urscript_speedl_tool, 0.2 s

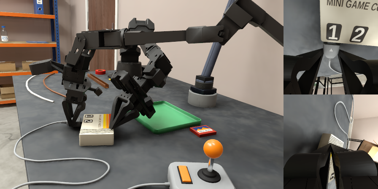R -57 220 487, -56 64 -52, -48 -76 -43, 0. L -170 237 542, -21 98 -3, 18 1 -98, 29. Camera 259, 1 28 96, 100 -5 0

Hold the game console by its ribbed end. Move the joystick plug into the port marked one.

speedl(in_tool([0.000, 0.000, 0.000, 0.00, 0.00, 0.00]), a=5) # right
rq_move(255) # right
speedl(in_tool([0.001, -0.002, 0.002, 0.00, 0.00, 0.00]), a=5) # left
rq_move(182) # left
